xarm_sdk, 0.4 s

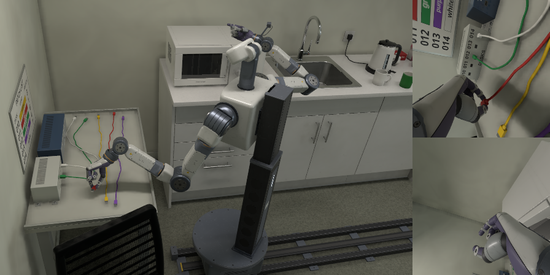R 341 -407 573, 62 69 37, 77 -63 -12, 14, tips 15 26 125, 16 67 125, 6 44 75, -10 40 66, -21 39 59. L 489 565 54, -23 48 -85, -90 -43 0, 1, tips 14 -35 123, 18 -58 125, 7 -44 66, -9 -40 59, -21 -40 54. Base. Camera -519 1539 1303, 36 -74 -57, -87 -49 8
right.set_servo_cartesian([340.6, -406.8, 573.2, -17.4, -67.2, -112.9])
right.set_gripper_position(127)
right.move_thumb(14.7, 26.0, 124.6)
right.move_index(15.5, 67.1, 125.1)
right.move_middle(6.3, 43.7, 74.7)
right.move_ring(-9.9, 40.0, 66.3)
right.move_little(-20.7, 38.9, 59.4)
left.set_servo_cartesian([489.1, 564.9, 53.8, 179.7, 32.2, -64.4])
left.set_gripper_position(7)
left.move_thumb(14.0, -34.9, 123.4)
left.move_index(18.2, -57.8, 125.2)
left.move_middle(6.7, -43.6, 66.4)
left.move_ring(-9.5, -40.4, 59.0)
left.move_little(-21.3, -39.9, 53.9)
base.move(0.0, 0.0, 0.0)

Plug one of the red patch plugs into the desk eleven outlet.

right.set_servo_cartesian([340.6, -406.5, 573.4, -17.4, -67.2, -112.9])
right.move_thumb(14.8, 25.7, 124.6)
right.move_index(15.3, 67.4, 125.1)
right.move_ring(-9.9, 40.1, 66.5)
right.move_little(-20.4, 38.9, 59.4)
left.set_servo_cartesian([502.2, 561.3, 97.6, 179.9, 31.2, -83.6])
left.set_gripper_position(0)
left.move_thumb(19.1, -56.5, 114.6)
left.move_index(19.9, -35.9, 115.3)
left.move_middle(6.7, -43.6, 63.4)
left.move_ring(-10.5, -41.4, 57.0)
left.move_little(-21.3, -40.9, 51.9)
base.move(0.2, 0.2, 0.0)
